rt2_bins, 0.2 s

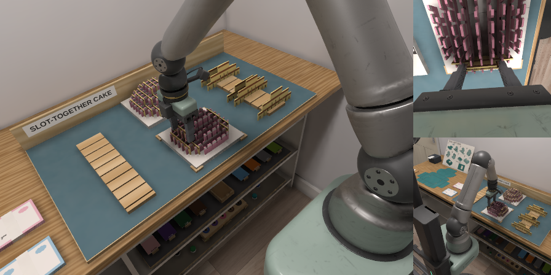R 508 101 76, 0 0 -100, -100 -1 0, 62. Base. Camera -6 394 600, 59 -43 -69, -64 -76 -8

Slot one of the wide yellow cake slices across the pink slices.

0 129 125 151 128 129 133 111 128 128 128
